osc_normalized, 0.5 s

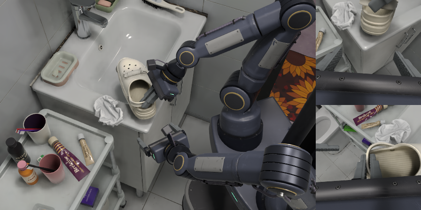R 367 -274 924, 65 4 -76, 1 -100 -5, 7. L 364 -181 871, 11 -83 -54, -99 -12 0, 107. Camera 579 364 1957, -20 -50 -84, -93 36 1

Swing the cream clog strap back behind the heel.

[0.004, -0.700, -0.078, 0.008, 0.051, -0.487, 1.00, -0.030, 0.215, 0.138, 0.000, 0.000, 0.000, -1.00]
